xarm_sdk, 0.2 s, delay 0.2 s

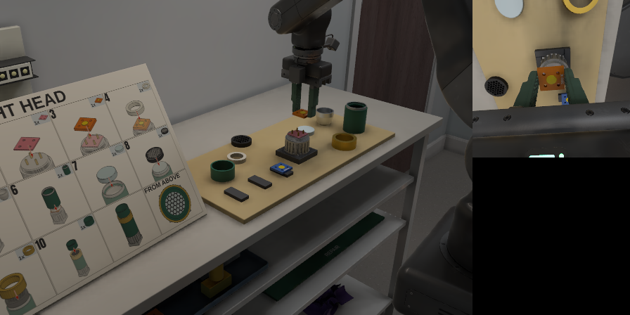R 559 -207 125, 0 0 -100, -100 8 0, 35. Base. Camera -36 760 560, 57 -69 -45, -77 -64 0
arm.set_servo_cartesian([559.3, -207.2, 124.7, 180.0, -0.1, -94.8])
arm.set_gripper_position(271)
base.move(0.0, 0.0, 0.0)

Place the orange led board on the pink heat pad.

arm.set_servo_cartesian([557.9, -186.9, 104.2, 179.9, 0.2, -94.8])
arm.set_gripper_position(237)
base.move(0.0, 0.1, 0.0)
